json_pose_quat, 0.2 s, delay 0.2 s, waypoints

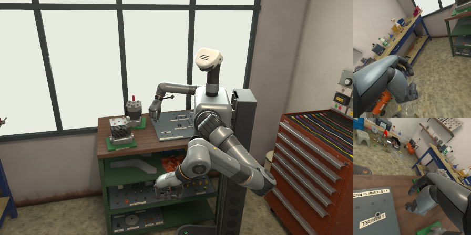R 390 -444 136, 0 -1 -100, 47 88 -1, 11, tips 17 27 124, 25 65 125, 6 43 75, -13 40 67. L 220 511 284, 0 0 -100, -98 19 0, 10, tips 18 -28 107, 26 -65 109, 6 -44 75, -13 -40 67. Camera 156 1247 957, 5 -90 -43, -100 -6 2
{"right": {"position": [0.390, -0.444, 0.136], "rotation": [0.003, 0.240, 0.971, -0.004], "gripper": 0.011, "thumb": [0.017, 0.027, 0.124], "index": [0.025, 0.065, 0.125], "middle": [0.006, 0.043, 0.075], "ring": [-0.013, 0.040, 0.067]}, "left": {"position": [0.220, 0.511, 0.284], "rotation": [0.001, 0.635, -0.773, 0.001], "gripper": 0.010, "thumb": [0.018, -0.028, 0.107], "index": [0.026, -0.065, 0.109], "middle": [0.006, -0.044, 0.075], "ring": [-0.013, -0.040, 0.067]}}

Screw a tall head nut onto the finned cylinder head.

{"right": {"position": [0.342, -0.477, 0.060], "rotation": [0.000, 0.114, 0.993, -0.003], "index": [0.025, 0.066, 0.125], "middle": [0.006, 0.044, 0.076]}, "left": {"position": [0.221, 0.510, 0.285], "gripper": 0.009, "thumb": [0.018, -0.028, 0.108], "index": [0.025, -0.065, 0.109], "middle": [0.006, -0.044, 0.074]}}
